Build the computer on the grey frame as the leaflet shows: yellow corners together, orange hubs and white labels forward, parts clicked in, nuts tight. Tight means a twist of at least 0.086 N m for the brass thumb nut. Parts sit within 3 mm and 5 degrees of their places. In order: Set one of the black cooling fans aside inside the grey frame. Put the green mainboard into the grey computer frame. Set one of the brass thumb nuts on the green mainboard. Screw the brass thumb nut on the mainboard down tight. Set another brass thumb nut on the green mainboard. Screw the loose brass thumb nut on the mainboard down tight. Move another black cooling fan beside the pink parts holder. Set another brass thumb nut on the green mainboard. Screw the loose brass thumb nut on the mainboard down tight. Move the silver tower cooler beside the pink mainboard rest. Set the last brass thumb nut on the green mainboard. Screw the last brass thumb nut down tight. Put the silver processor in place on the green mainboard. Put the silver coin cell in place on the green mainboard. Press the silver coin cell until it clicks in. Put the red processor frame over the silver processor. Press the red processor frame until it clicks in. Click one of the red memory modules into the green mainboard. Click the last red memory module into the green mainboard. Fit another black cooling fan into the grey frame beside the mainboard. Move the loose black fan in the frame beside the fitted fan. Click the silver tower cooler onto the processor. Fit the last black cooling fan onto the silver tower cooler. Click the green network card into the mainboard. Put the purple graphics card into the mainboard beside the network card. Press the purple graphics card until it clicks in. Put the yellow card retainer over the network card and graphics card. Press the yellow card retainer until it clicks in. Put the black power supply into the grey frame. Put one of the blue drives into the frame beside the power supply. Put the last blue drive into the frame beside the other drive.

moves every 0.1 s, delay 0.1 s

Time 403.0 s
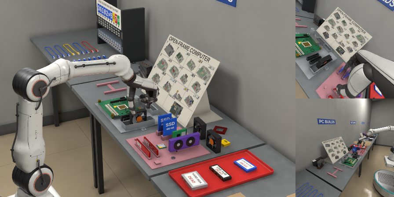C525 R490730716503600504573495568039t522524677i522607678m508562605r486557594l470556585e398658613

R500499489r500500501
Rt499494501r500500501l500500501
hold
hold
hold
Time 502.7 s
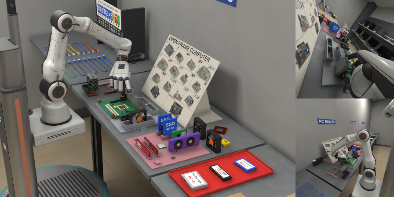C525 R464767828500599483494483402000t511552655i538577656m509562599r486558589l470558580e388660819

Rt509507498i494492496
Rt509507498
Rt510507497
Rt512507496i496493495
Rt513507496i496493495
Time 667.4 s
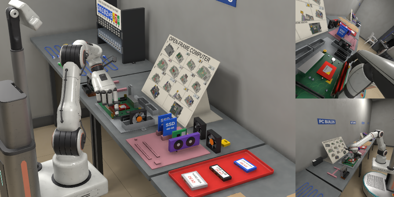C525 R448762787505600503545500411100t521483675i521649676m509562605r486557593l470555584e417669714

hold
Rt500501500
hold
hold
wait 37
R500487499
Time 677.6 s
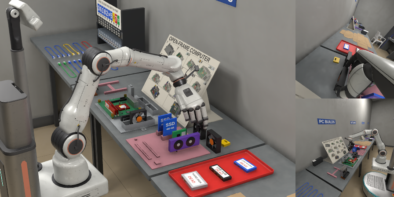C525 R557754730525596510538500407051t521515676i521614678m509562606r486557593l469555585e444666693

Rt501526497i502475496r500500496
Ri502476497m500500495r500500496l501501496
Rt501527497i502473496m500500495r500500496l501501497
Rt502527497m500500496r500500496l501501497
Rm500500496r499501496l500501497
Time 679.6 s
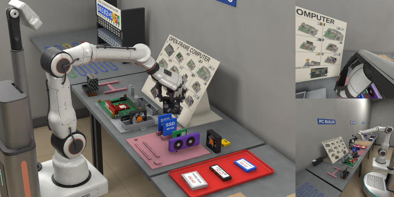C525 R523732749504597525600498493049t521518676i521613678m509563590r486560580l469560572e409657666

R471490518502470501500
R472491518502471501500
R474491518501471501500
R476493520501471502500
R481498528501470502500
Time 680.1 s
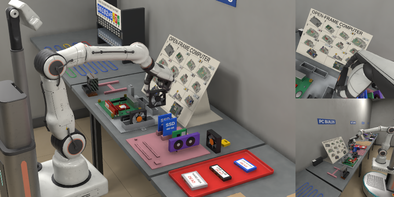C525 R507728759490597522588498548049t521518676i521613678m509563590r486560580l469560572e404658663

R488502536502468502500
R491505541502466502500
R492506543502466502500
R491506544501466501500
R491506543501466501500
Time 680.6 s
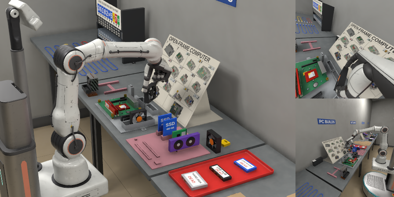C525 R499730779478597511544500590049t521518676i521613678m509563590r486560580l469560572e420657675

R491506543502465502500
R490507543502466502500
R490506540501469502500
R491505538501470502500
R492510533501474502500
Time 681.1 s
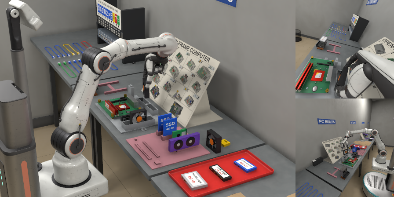C525 R494733801476597495481500598049t521518676i521613678m509563590r486560580l469560572e443667698

R493520525501480501500
R495523515501487501500
R498519506
R500512500
hold
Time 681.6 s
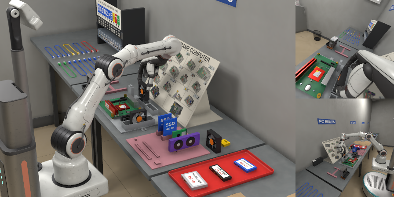C525 R491743811477597489456500590049t521518676i521613678m509563590r486560580l469560572e455681715

hold
R500498499500500500500
hold
hold
R500500498
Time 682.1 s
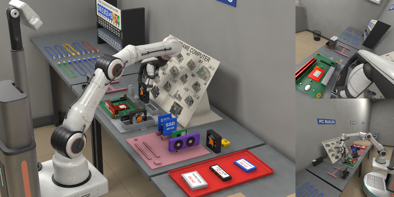C525 R491743811477597489456500590049t521518676i521613678m509563590r486560580l469560572e455681715

R500502498501499499500
R500504499502499498500
R499504499502499498500
R499503499501499499500
R500503499
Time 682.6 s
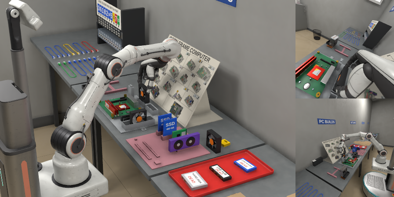C525 R491745811479597491454499589049t521518676i521613678m509563590r486560580l469560572e454680714

R500504499
R500506498
R500499499
R501498499
hold
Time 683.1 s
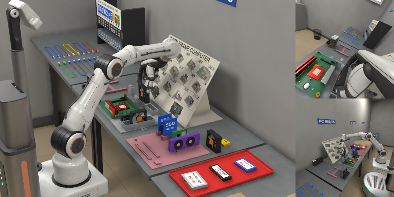C525 R491745811480597490454499589049t522518677i521613678m509563590r486560580l469560572e454680714

hold
hold
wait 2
R500501498
hold
R500502498
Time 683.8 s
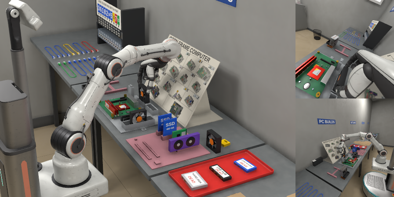C525 R491746811479597491454499589049t522518677i521613678m509563590r486560580l469560572e454680714

hold
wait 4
R500503499
R501502498
R501501498
hold
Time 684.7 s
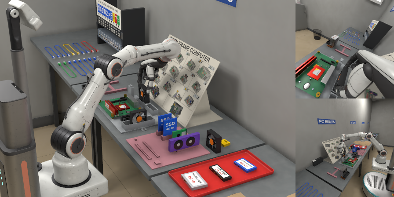C525 R491746811480597490454499589049t522518677i521613678m509563590r486560580l469560572e454680714

R499500498
R498499498
R498499498
R498498500
R499498501
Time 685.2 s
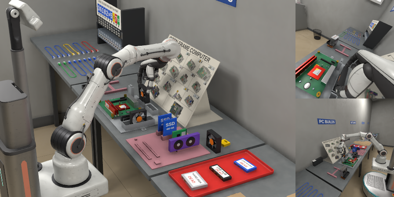C525 R491746811480597490454499589049t522518677i521613678m509563590r486560580l469560572e454680714

R500500501
R500502500
hold
R499502498
hold
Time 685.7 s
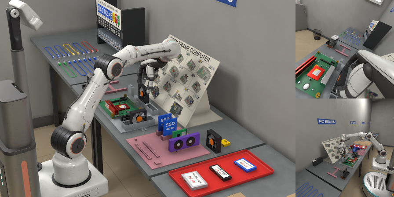C525 R491746811479597491454499589049t522518677i521612678m509563590r486560580l469560572e454680714

R501501499
R501500499
hold
R501499498
R502499497
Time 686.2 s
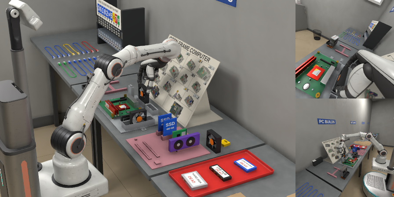C525 R491746811479597491454498589049t522518677i521613678m509563590r486560580l469560572e454680714

R502501497
R500502498
hold
R500500499
R501500499501500501500
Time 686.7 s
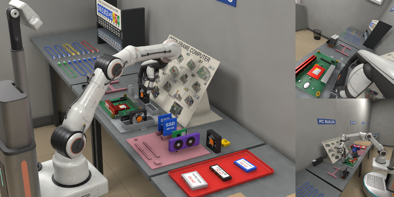C525 R491747811479597490454499589049t522518677i521613678m509563590r486560580l469560572e454681714

R501502499
R500503499501500501500
R499503498501500501500
R500502498502500502500
R500502499
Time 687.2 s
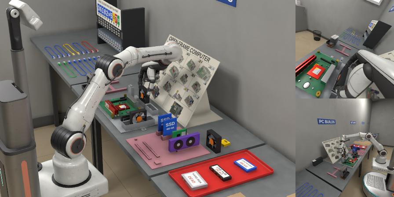C525 R492748811477597492455497589049t522518677i521612678m509563590r486560580l469560572e455681714

R500503499500500501500
R499503499500501501500
R499502499
R499501499501500501500
R500502499t500527496m500501499r500501499
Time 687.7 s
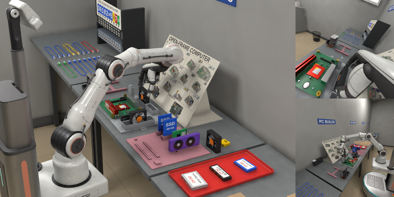C525 R492750811475597492455496589049t522518677i521612678m509563590r486560580l469560572e456681714

R500503499500500501500
R499502499
R500502499501499501500
R500502499
R500502499
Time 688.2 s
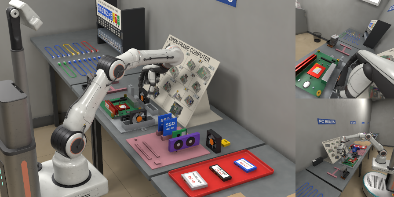C525 R492752810474596492455495589049t522517677i521612678m509564589r486561579l469560572e456682714

R499502499500500500500
R500503499500501500500
R500503499500501500500
R500503499499500500500
R500503499498500500500
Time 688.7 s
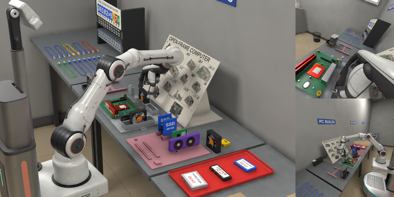C525 R492752810474596491456496590049t522518676i521613678m509564589r486561579l469560572e456682715

R500503498498500500500
R500502498498500500500
hold
R501503498
hold
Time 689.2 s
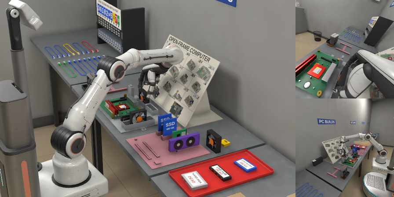C525 R492753811474596488456499590049t522518676i521613678m509564589r486561579l469560572e457684716

R500498499
hold
hold
hold
hold
Rt500516498i501484498
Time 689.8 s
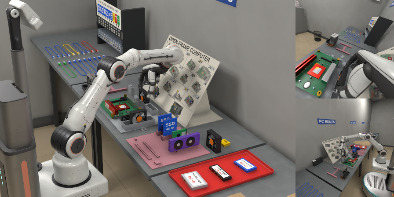C525 R492752811474596488456499590049t521518676i521613678m509564589r486561579l469560572e457684716

Rt500503500i500497500
Rt500499500i500501500
Rt500499500i500501500
Rt500498500i500501500
Rt500498500i500502500
Rt500495500i500505500m500499505r500499502l501498503
Rt500497500m500498510r500498505l500498505
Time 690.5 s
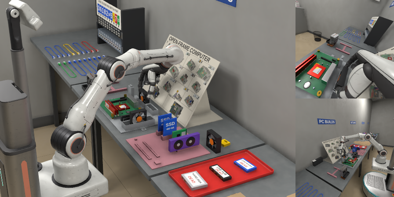C525 R492752811474596488456499590054t521515676i521617678m509564589r486561579l469560572e457684716

Rt500499500m500497511r500496507l501497508
Rm500499509r500498509
Rm500500506l500500504
Rm500501504r500501505l500500502
Rr500500503l500500502
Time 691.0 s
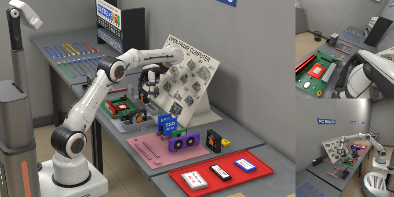C525 R492752811474596488456499590057t521513676i521620678m509562603r486557590l469557581e457684716

Rr500500503l501500502
Rm500500501l501500502
R499495498
R499483498l501499501
R499470494500500499500
R498460481501500497500
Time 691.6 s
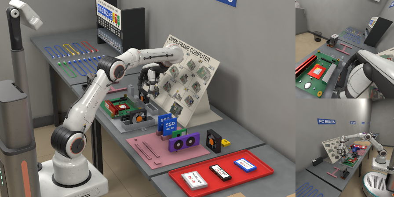C525 R491749811474596488456499590057t521513676i521620678m509562605r486557594l470556584e456683716

R495458467502500495500t500505500i500495500
R493465455503500494500t500511500i500490500
R492475447503500493500t500512500i500488500
R492483442503499493500t500511500i500488500
R491490439503499493500t500510500i500489500
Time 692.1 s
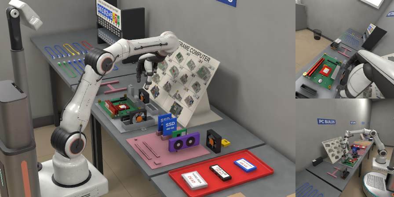C525 R489731792483598493456499590043t521522676i521611678m509562605r486557594l470555584e444668699

R491500438502500492500t500508500i500495500
R491508442502500493500t500502500i500496500
R492511448501499494500t500498500i500499500
R493512458500499495500t501505499i501492499m500500499r500500498l500500499
R495509470500499497500t500503500i500498500m499500500r499500500l500500501
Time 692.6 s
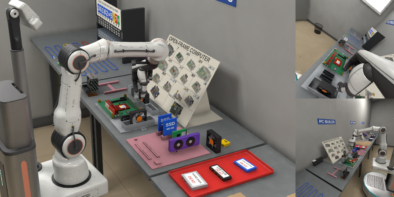C525 R486732762497600500456499590030t521531677i521601678m509562605r486557594l470555584e422658676

R497506481499499498500t501507499i501493499m500500499r500500499l500500499
R499503491t500499500i500502500m500500501l501500500
R500501498499500500500i499502500r500500501l500500501
Rr500500501l500500501
Rt500499501
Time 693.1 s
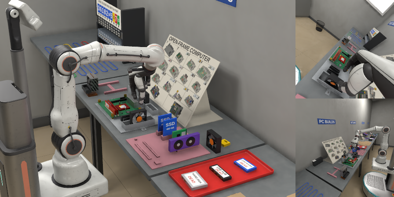C525 R485735753501600501455500590024t522534676i522598678m509562605r486557593l470555584e416657672

R500500499
hold
R500500499
hold
R500500499
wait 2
R500509500
R499519500
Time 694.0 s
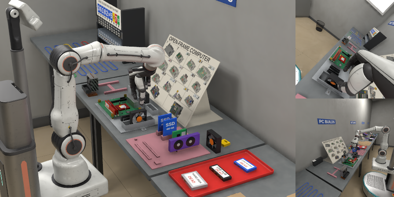C525 R485735753501600500455500590026t521533677i521599678m509562606r486557594l470555585e417657672

R499527500
R499528500500500500500
R499523500
R500514499500500500500
R500507499
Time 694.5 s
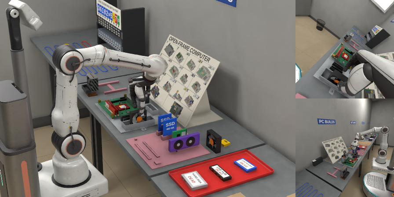C525 R485748753501600500455500590026t521533677i521599678m509562606r486557594l470555585e419657673

hold
hold
Rt500504500i500499501
Rt500506500i500496501
Rt500506500i500495500
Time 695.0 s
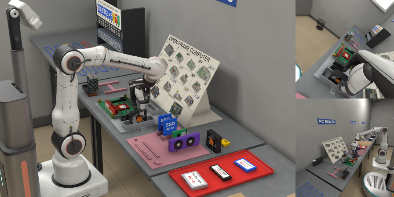C525 R485750753501600500455500590024t522535677i521599678m509562606r486557594l470555585e420657674

Rt500505500i500493500
Rt500505500i500493500
Rt500505500i500493500
Rt499505500i500492500
Rt500505500i501493500
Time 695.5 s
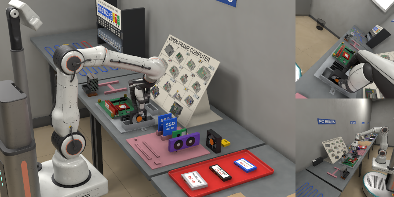C525 R485750753501600500455500590010t522544677i522589679m509562606r486557594l470555585e420657674

Rt500503499i501495499
Rt501511497i502490496m500500497r500500497l501500498
Rt502518494i503483493m500499495r500500496l501501496
Rt502520494i503482494r500500496
Rt502520494i503481494m500500495r500500496l501501496
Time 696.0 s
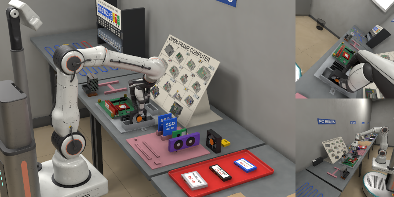C525 R485750753501600500455500590007t522545677i523586678m509561602r486557591l470556582e420657674

Ri502481494m500500495r500500496l501501497
Rm500500496r500500496l501501497
Rm500500496r500501496l500501497
Rm500500496r500501496l500501497
hold
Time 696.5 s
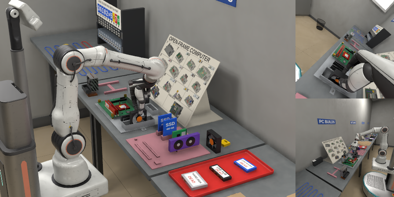C525 R485750753501600500455500590007t522545677i522586678m509562595r486557585l470558576e420657674

Rm500500496r499501496l500501497
hold
Rm500501497r499502498l500501498
hold
Rm500502498r500502499
hold
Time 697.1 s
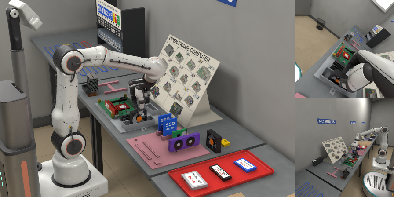C525 R485750753501600500455500590008t522545677i522586678m509564589r486560580l469560573e420657674

hold
R499487500
R500474500
R501461501500502500500
R502456504500506500500
R506468513500517500500
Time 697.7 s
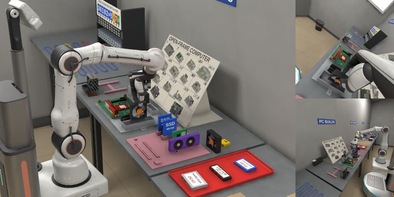C525 R485737754501600500458500591008t522545677i522586678m509564589r486560580l469560572e417657672

R510486523500529500500
R512501526500533500500
R512505526501533500500
R511505524501530499500
R509505521501527498500
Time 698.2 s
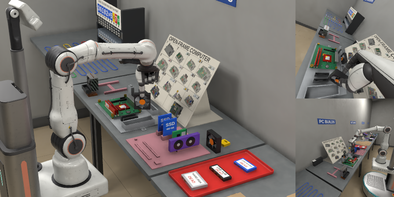C525 R491733766499600499510501599008t522545677i522586678m509564589r486560580l469560572e413657670

R509505520501526498500
R509504519501525498500
R509504519501524499500
R508504519501524499500
R508505519500524498500
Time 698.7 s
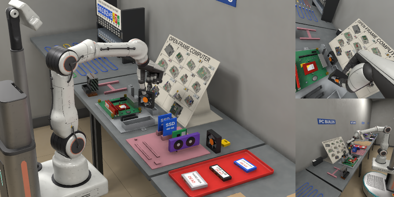C525 R495735777498600500555501584008t522545677i522586678m509564589r486560580l469560572e414657670

R508504519500523498500
R509504519500523499500
R510504520500525499500
R508507516500521498500
R504510509500512498500
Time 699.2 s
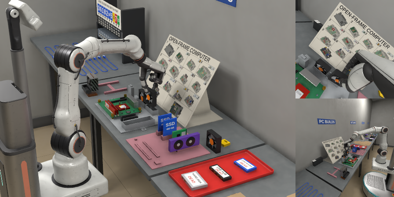C525 R500737789499600501586501551008t522545677i522586678m509564589r486560580l469560572e420658679

R501509503
R500504500
hold
hold
hold
R499501500497501498500
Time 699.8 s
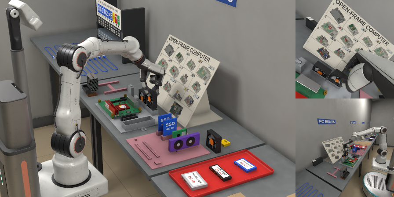C525 R501740790500600501589500545008t522545677i522586678m509564589r486560580l469560572e421658683

R499502501495501496500
R499503501496500496500
R500504500498500498500
R499504500
R499503501
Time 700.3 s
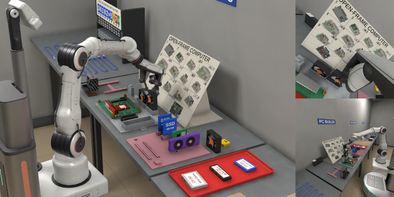C525 R501742791505600495590498545008t522545677i522586678m509564589r486560580l469560572e422659685

R499501501
R500501500502500501500
R501501497503500502500
R501502495504500502500
R501503495504500501500
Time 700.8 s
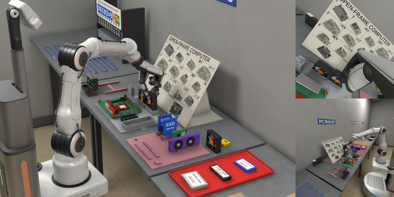C525 R501744791503600497590499544008t522545677i522586678m509564589r486560580l469560572e422659685

R501504496503500501500
R501503497
R501503497
R501504498
R500504498
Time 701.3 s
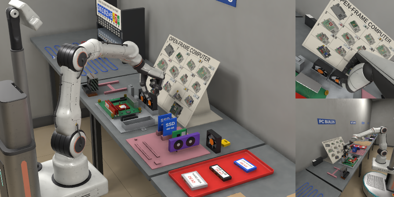C525 R501746790501600501590498544008t522545677i522586678m509564589r486560580l469560572e422658683

R500504498
R500503499
R500504499
R499504499
R499504499
